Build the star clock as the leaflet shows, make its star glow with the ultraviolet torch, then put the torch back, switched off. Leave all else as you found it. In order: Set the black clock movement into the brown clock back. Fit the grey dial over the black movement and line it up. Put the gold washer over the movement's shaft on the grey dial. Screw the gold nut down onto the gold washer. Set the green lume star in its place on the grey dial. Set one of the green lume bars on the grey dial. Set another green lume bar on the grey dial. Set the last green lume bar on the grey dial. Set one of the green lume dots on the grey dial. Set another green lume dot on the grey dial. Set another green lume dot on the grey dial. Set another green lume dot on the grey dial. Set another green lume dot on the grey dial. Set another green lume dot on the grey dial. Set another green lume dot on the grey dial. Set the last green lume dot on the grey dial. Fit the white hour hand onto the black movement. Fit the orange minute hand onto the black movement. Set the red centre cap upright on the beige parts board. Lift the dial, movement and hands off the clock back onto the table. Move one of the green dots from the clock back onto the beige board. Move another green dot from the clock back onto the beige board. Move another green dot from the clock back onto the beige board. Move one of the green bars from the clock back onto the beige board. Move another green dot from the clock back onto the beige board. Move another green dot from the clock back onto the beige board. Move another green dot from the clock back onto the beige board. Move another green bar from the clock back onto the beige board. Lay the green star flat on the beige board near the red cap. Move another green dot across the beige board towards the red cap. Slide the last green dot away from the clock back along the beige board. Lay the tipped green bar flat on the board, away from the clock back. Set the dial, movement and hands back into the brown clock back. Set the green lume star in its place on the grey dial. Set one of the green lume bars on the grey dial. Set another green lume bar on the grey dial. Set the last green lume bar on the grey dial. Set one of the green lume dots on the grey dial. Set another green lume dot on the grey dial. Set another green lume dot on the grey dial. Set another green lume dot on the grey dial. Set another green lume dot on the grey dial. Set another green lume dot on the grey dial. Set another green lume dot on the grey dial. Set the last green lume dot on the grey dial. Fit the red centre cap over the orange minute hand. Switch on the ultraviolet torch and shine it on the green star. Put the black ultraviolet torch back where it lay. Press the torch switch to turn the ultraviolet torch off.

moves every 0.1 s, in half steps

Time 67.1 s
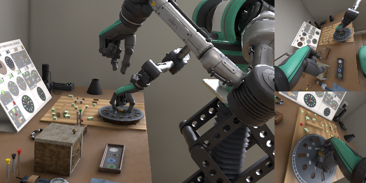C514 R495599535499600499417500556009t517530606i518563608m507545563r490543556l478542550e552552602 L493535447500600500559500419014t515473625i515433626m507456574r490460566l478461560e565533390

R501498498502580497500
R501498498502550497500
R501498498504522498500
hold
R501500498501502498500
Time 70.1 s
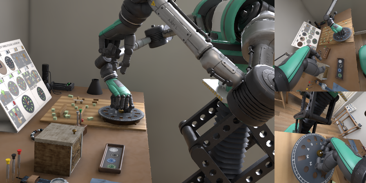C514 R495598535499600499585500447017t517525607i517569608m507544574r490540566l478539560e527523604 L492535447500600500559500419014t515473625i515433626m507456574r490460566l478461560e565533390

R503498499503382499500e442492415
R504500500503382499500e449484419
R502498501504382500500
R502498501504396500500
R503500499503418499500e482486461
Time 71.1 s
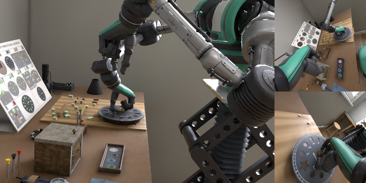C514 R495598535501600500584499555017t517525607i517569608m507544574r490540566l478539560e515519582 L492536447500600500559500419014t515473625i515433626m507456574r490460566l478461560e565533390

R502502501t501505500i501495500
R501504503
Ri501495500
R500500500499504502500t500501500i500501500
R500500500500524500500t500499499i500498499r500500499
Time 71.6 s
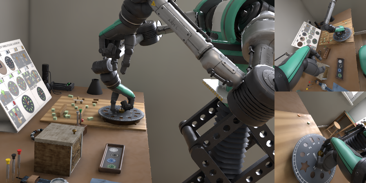C514 R495599535500600500585500553011t517529607i518566608m507544574r490540566l478539560e515519583 L493535447500600500559500419014t515473625i515433626m507456574r490460566l478461560e565533390

R500500500500548500500t500502498i501495498m500500497r500500497l501500497
R500500500500580500500
R498500499498602499500t500503499m500500497r500500497e524510552
R498500499498614499500t500504499i500495499m500500497r500500497l501501497
R497498501499616502500m500500497
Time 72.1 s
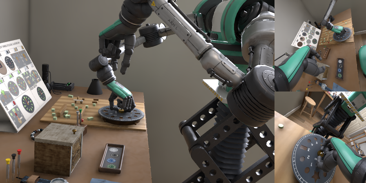C514 R495599535500600501597500474010t517529606i518564608m507544570r490540562l479539555e520522593 L493536447500600500559500419014t515473625i515433626m507456574r490460566l478461560e565533390

R497498501499618502500t501505498i501493498m500500497r500500497l501501498e552500584
R497498501497618501500t501506498i501492497m500500497r500500497l500500498
R497500501498618499500t501507497i502491496m500500497l500500498
R497500501498616499500t500508497m500500497r500501497l500500498e567486574
R499500502497606501500m500500497l500501498
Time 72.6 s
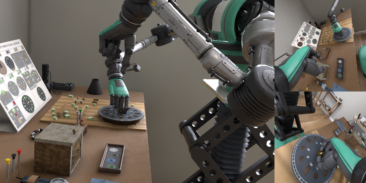C514 R495599535501600501526501404009t518529606i519564608m507544565r490540558l479540552e535521613 L493535447500600500559500419014t515473625i515433626m507456574r490460566l478461560e565533390

R499500502497596501500m500501498
R499500502499588502500m500501498r499501499l500501499
R500500500499582502500
R500500500498578499500e542520519
R501500498498580499500r500502499l500501500e554550512
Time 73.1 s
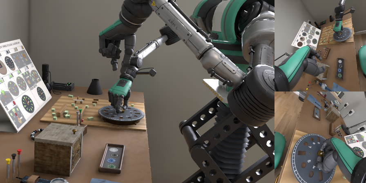C514 R495599535501600500453501412010t517529606i519564608m507545563r490541556l478541551e546520622 L493536447500600500559500419014t515473625i515433626m507456574r490460566l478461560e565533390

R502500501498586499500e555562503
R500500500500590500500
R500500500500600500500
R500500500502610501500
R500500500502618501500
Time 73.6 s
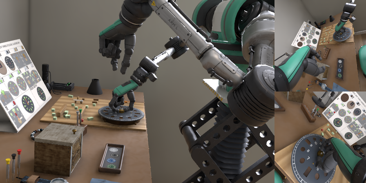C514 R495599535500600500402500480010t517529607i519564608m507545563r490543556l478542551e555535619 L493535447500600500559500419014t515473625i515433626m507456574r490460566l478461560e565533390

R500500500500620500500
R500500500500618500500e477584404
R501500498503616499500
R501500498504600498500
R501500498502576497500
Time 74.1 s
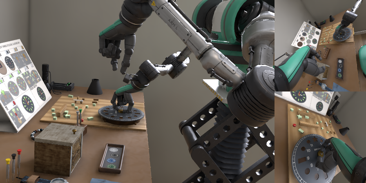C514 R495599535499600499428500570010t516529607i519564608m507545563r490543556l478542551e551556596 L493535447500600500559500419014t515473625i515433626m507456574r490460566l478461560e565533390

R503500499502544497500
Rt503508496
R501500498501504498500t502507496
Rt502504498i500495498
Rt501502499i500497499
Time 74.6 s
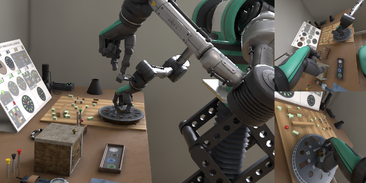C514 R496599535499600500438500579010t518529607i518564608m507545563r490543556l478542551e551559590 L493535447500600500559500419014t515473625i515433626m507456574r490460566l478461560e565533390

R500498500t500501499i500498499
R500498500501498498500t499500500i501500500
R500498500501480498500t500499500i501501500e495486520
R500498500500458500500t500497500i500502500
R499498502500426500500t500497500
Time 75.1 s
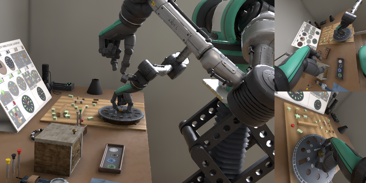C514 R495599535500600500423500564013t518527607i519566608m507545563r490543556l478542551e550556594 L492535447500600500559500419014t515473625i515433626m507456574r490460566l478461560e565533390

R499500502500400500500t499496500i499503500
R499500502499386502500m500499502r500499502l500499501e518422605
R502498501499382502500t500499500m500499504
R502498501500382500500m500500506r500497504l501498505
R500498500498382499500i499501499m500500506r500499505l501499503
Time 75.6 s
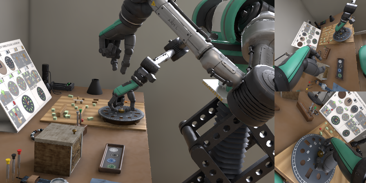C514 R495599535500600502405501468017t517525607i518569608m507544568r490541559l478540554e554538617 L493535447500600500559500419014t515473625i515433626m507456574r490460566l478461560e565533390

R500498500497392501500m500500506r500499504
R497496501497406501500m500499505l501498503e485440524
R497498501497414501500r500500502
R496498500498420499500r500500502
R497500501498422499500r500500502l500500502
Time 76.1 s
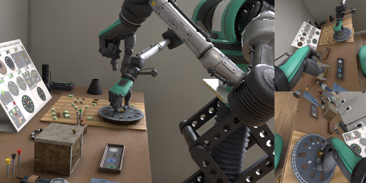C514 R495599535500600501458501409017t517525607i517569607m507543573r490540564l479538558e550524623 L493535447500600500559500419014t515473625i515433626m507456574r490460566l478461560e565533390

R498500499498420499500r500500502
R498498499498412499500m500500501r500500502
R499498497498402499500l500501501e447512460
R500498496498394499500
R502500497500386500500
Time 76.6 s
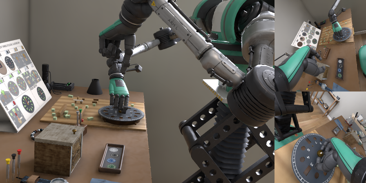C514 R495599535499600500541500409016t517525607i517570607m507543574r490540566l479539559e538526615 L493536447500600500559500419014t515473625i515433626m507456574r490460566l478461560e565533390

R502498497501382498500e429510421
R502498497501382498500
R501498498503398499500
R503500499503422499500
R500500500503452499500
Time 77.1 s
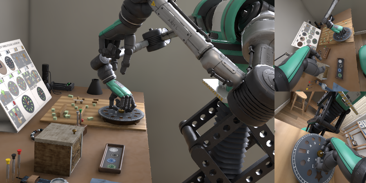C514 R495599535500600499596500472016t517525607i517570607m507543574r490540566l479539560e524527597 L492536447500600500559500419014t515473625i515433626m507456574r490460566l478461560e565533390

R500500500
hold
hold
R502502501t500501500i500499500
R502504501t500505499i501495500
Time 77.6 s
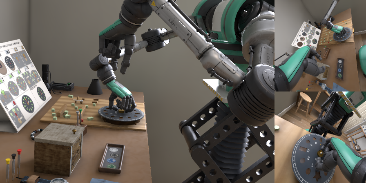C514 R495599535500600500597500476016t517525607i517569607m507543574r490540566l479539560e523527595 L493535447500600500559500419014t515473625i515433626m507456574r490460566l478461560e565533390

hold
R502500501500504500500t500504500i500495500
R500500500500522500500t500501500i500498500e505496515
R500500500500544500500t500501499i501496498m500500499r500500499l500500499
R500500500498574499500t501506497i502492496m500500497r500500497l501500497
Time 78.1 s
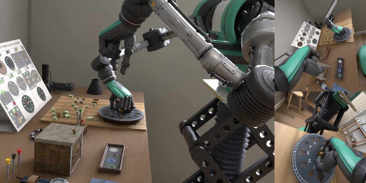C514 R495599535500600500590500456010t517528606i518564607m507543574r490540565l478539559e525527598 L493536447500600500559500419014t515473625i515433626m507456574r490460566l478461560e565533390

R499498502498596499500t501510495i502489494
R499498502498606499500i501490495m500500497r500500497l501501497e560492575
R499496502500610500500t501512496i501488495m500500497r500500497l501500497
R499496502499610502500i502488495m500500497l500500498
R499496502497606501500m500500497r500500497l500500498
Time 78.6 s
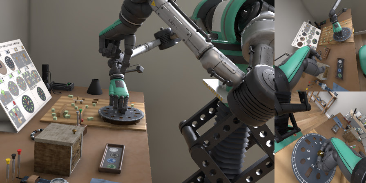C514 R495600535500600501515501401008t517530606i518563607m507543569r490540561l479539555e539526615 L493535447500600500559500419014t515473625i515433626m507456574r490460566l478461560e565533390

R499496502497588501500m500500497l500500498
R498498499497564501500m500500497r500501497l500501498
R498498499499536502500
Rm500500497l500501499
Rm500501498r499501498l500501499
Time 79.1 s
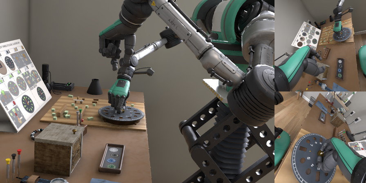C514 R495600535500600500476500403008t517530606i518563608m507543564r490541558l479541552e547524621 L493535447500600500559500419014t515473625i515433626m507456574r490460566l478461560e565533390

Re496494500
hold
Rm500501499r500502499l500501499
R498498499500502500500
R500498500500514500500
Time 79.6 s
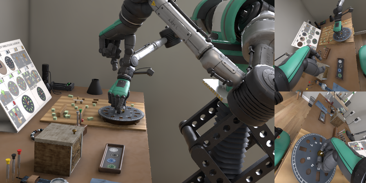C514 R495600535500600500475500403009t517530606i518563608m507545563r490543556l478542551e546523621 L493535447500600500559500419014t515473625i515433626m507456574r490460566l478461560e565533390

R500498500500526500500
R500498500500532500500
R500498500500530500500
R498498499500520500500
hold
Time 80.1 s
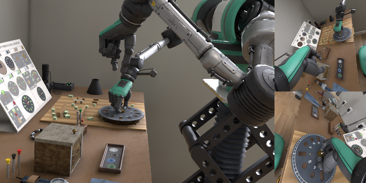C514 R495600535500600500454500411009t516530606i518563608m507545563r490543556l478542551e549523623 L493535447500600500559500419014t515473625i515433626m507456574r490460566l478461560e565533390

hold
hold
R500498500500514500500
R500498500500528500500
R500498500500534500500t503512494
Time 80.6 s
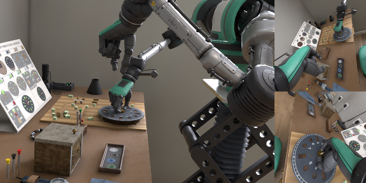C514 R495600535500600500443500418009t516530606i518563608m507545563r490543556l478542551e550524623 L493535447500600500559500419014t515473625i515433626m507456574r490460566l478461560e565533390

R500498500500532500500
R498498499500522500500
hold
hold
hold
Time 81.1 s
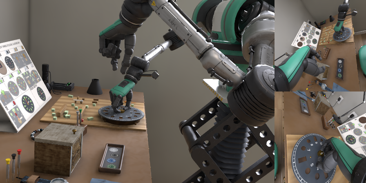C514 R495600535500600500433500425009t516530606i518563608m507545563r490543556l478542551e552526623 L493535447500600500559500419014t515473625i515433626m507456574r490460566l478461560e565533390

R500498500500514500500
R500498500500526500500
R500498500500534500500
R500498500500532500500t504511495
R498498499500522500500
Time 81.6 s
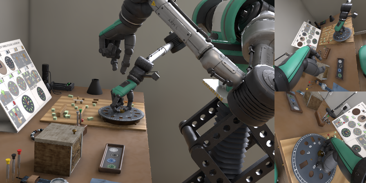C514 R495600535500600500418500442009t516530606i518563608m507545563r490543556l478542551e553529623 L493535447500600500559500419014t515473625i515433626m507456574r490460566l478461560e565533390

hold
hold
hold
R498498499500514500500
R499498502500528500500e497510493
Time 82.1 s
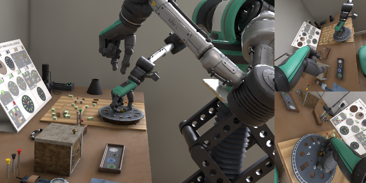C514 R495599535500600500414500449009t516530606i518563608m507545563r490543556l478542551e554530622 L493535447500600500559500419014t515473625i515433626m507456574r490460566l478461560e565533390

R500498500500534500500
R500498500500532500500
R501498498500522500500
hold
hold
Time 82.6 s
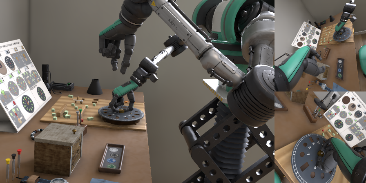C514 R495599535499600500406499466009t516530606i518563608m507545563r490543556l478542551e553533620 L493535447500600500559500419014t515473625i515433626m507456574r490460566l478461560e565533390

R500498500
hold
hold
hold
R500496500
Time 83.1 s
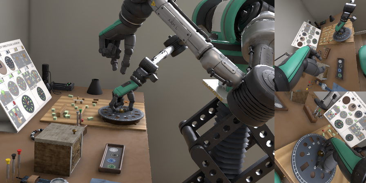C514 R495599535499600500406499465009t516530606i518563608m507545563r490543556l478542551e553533620 L493535447500600500559500419014t515473625i515433626m507456574r490460566l478461560e565533390

hold
hold
hold
R500496500t502506497i501494497
R500494500500498500500t500499500i500499500
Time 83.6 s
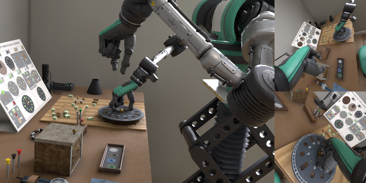C514 R495599535500600500406500465009t516530606i518563608m507545563r490543556l478542551e553533620 L493535447500600500559500419014t515473625i515433626m507456574r490460566l478461560e565533390

R501494498500484500500i500501500
R501494498500466500500t500498500i500501500
R501496498501444498500t500498500i500502499
R502500501501428498500t500497499i500502499
R499500502500422500500i500504499
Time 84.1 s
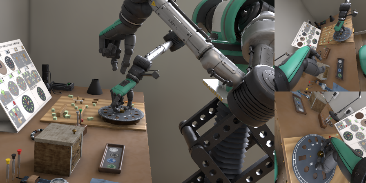C514 R495599535500600501430501428014t516526606i517566608m507545563r490543556l478542551e552527623 L493535447500600500559500419014t515473625i515433626m507456574r490460566l478461560e565533390

R499500502499422502500t500498500m500499503r500499502l500499501
R497498501497434501500m500499506r500497503l501497503
R498498499498452499500r500498506l500499504
R501498498498472499500m500500506r500499503l501499506
Rt501500500m500500506r500500502l501499505
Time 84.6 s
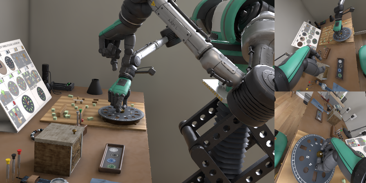C514 R495598535500600499468499405017t516525607i517569607m507544570r490541561l478540556e547522622 L492536447500600500559500419014t515473625i515433626m507456574r490460566l478461560e565533390

Rr500500502l501499504
hold
Rr500500502
Rr500500502l500500501
R499502502r500500502
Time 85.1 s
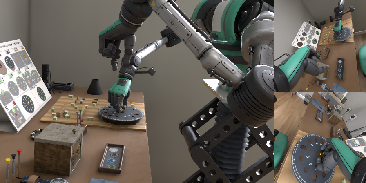C514 R495598535500600499468499405017t517525606i517569607m507544574r490541564l479539559e547522622 L493536447500600500559500419014t515473625i515433626m507456574r490460566l478461560e565533390

Rr500500502
R502502501
Rr500499501
hold
hold
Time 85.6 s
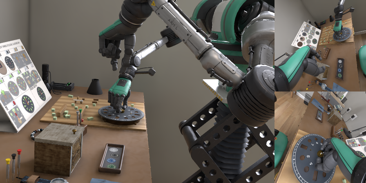C514 R495599535500600499468499405017t517525606i517569607m507544574r490540566l479539560e548522622 L493535447500600500559500419014t515473625i515433626m507456574r490460566l478461560e565533390

R500502500t500505500i500495500
R500504500
R500504500i500495500
R500502500502502501500i500500501
R500500500503514499500t500499499i500498499
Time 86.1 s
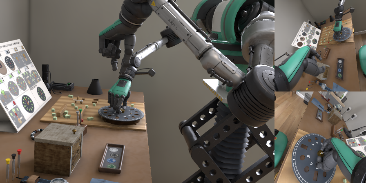C514 R495599535500600500466500406011t517529607i517566608m507544574r490540566l479539560e547523622 L493535447500600500559500419014t515473625i515433626m507456574r490460566l478461560e565533390

R501500498501528498500t500504498i501493497m500500498r500501498l500500498
R500500500500546500500t501508496i502489495m500500497r500500497l501500497
R500500500500556500500t501509496m500500497r500500497
R502498501499552502500t502511496i502489495m500500497r500500497l501501497
R502498501499540502500m500500497r500500497
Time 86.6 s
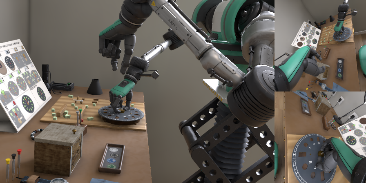C514 R495599535500600500432500427010t516529606i518564607m507544570r490540562l479540556e551525623 L493536447500600500559500419014t515473625i515433626m507456574r490460566l478461560e565533390

R500498500500524500500i502488495m500500497r500500497l500500498
Rm500500497r500500497l500500498
hold
Rt504511495m500500497r500501498l500501498
hold
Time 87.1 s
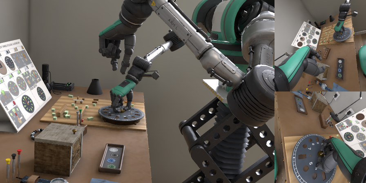C514 R495599535500600500427500431009t516529607i518564608m507544565r490541558l479540553e552527623 L493535447500600500559500419014t515473625i515433626m507456574r490460566l478461560e565533390

Rm500500497r500501498l500501498
hold
R499498497
Rm500501499r499501499l500501499
hold
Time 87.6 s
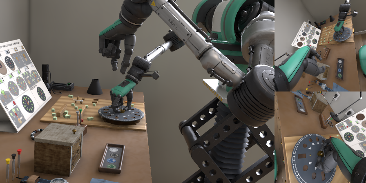C514 R495599535500600500427500431010t516529607i518563608m507544563r490542556l478542551e552527623 L493535447500600500559500419014t515473625i515433626m507456574r490460566l478461560e565533390

hold
R500498500500514500500
R500498500500528500500e502508497
R500498500500534500500
R499498502500534500500
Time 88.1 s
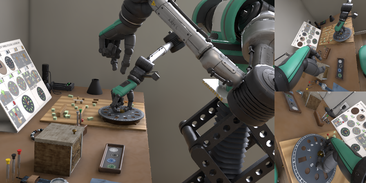C514 R495599535500600500416499445010t516529607i518564608m507545563r490542556l478542551e553528622 L493535447500600500559500419014t515473625i515433626m507456574r490460566l478461560e565533390

R500498500500522500500
hold
hold
R500498500
L500500504t500497500i500504500
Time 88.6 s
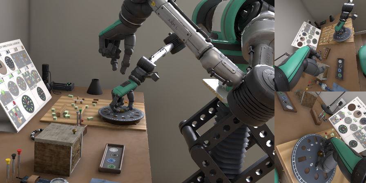C514 R495599535499600500413499451010t517529607i518563608m507545563r490542556l478542551e553530622 L493536447500600500559500419013t515473625i515433626m507456574r490460566l478461560e565533390

L495500530502500497500t500494500i500506500
L492502563505498491500i500506500
L485522589510498487500t500495500i501507500
L482546602513498482500t500495500i501506500
L483564604514498481500t500495500i501507500
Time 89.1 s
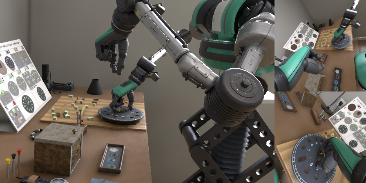C514 R495599535499600500413499451010t517529607i518563608m507545563r490542556l478542551e553530622 L489542466511599507560499420000t515465625i516443626m507456574r490460566l478461560e555537397

L484570603516496482500t500495500i501507500
L485574601516496482500t500495500i501506499
L486576599516496482500t500495500
L485580597516496482500t500499499i500503499
L484584594516496482500t500496499i500501500
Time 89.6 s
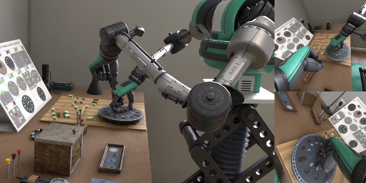C514 R495599535499600500413499451010t517529607i518563608m507545563r490542556l478542551e553530622 L486562493527594521562499422000t515462625i517450625m507456574r490460566l478461560e547548413

L486588590516496482500i499500500
L486590588516496482500t500492498i500503499m500500499r500500499l500500499
L487596581516496482500i501505498m500500497r500500497l501500498
L488598573517496484500l501500497
L492584551513496487500m500500497r500500497
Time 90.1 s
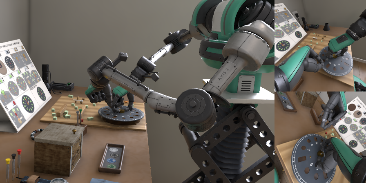C514 R495599535499600500413499451010t517529607i518563608m507545563r490542556l478542551e553530622 L483585514542584534564499423000t515460624i517449625m507456571r490460563l479461557e545556430

L495564527510496492500m500500497r500499498l500499498
L499536509505498496500r500499498
Li501505499l500499499
Ll500500499
hold
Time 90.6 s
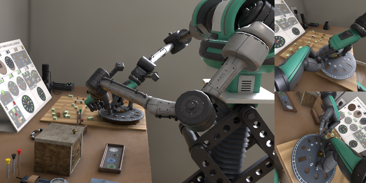C514 R495599535499600500413499451010t517529607i518563608m507545563r490542556l478542551e553530622 L482591516544582536564500423000t515459624i517448626m507456569r490459561l478460555e546558434

hold
L501506503t501496498i501505498m500500499
L504514505
L504516505i500504498
L504514505i500504499
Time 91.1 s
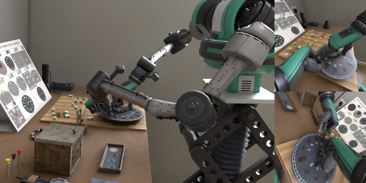C514 R495599535499600500413499451010t517529607i518563608m507545563r490542556l478542551e553530622 L483594517544582536564500424000t515460624i517449625m507456568r490459561l478460555e546558435

L502512504t500496499
L502510501i501504499
L501508498t500490497i502510496m500500501
L503510499t502477490i505523489m499500500r500500499
Rt504511495r500501500 Lt503469483i506530482m500500498r500499498l500499498
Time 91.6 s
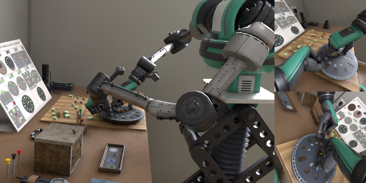C514 R495599535499600500413499451010t517529607i518563608m507545563r490542556l478542551e553530622 L483595517544582537565500424000t516459624i517451625m506456568r490459561l478460555e547558435

Lt501478489i504520489m500500497r500499497l501499498
Lt502476488i506522488m500500497l501499498
Lt500486493i503513494m500500497r500499497l500499498
R500498500500504500500 Lt502475487i506525486m500500497
R500498500500516500500 Lt503467481i507533479m500499498l500499498
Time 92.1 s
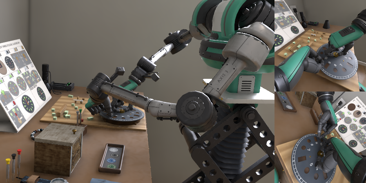C514 R495599535499600500412499452010t518529607i518563608m507545563r490543556l478542551e553530622 L483595517544582537564500424000t517458622i519450625m506456563r490458557l478458552e547559435

R500500500501528498500 Lt503467482r499499499
R499500502501534498500 Lt504466482i507534479
R499500502500532500500 L500508500500500500500
R499498502500520500500
R500498504t500510496 Lt504466481i508535478
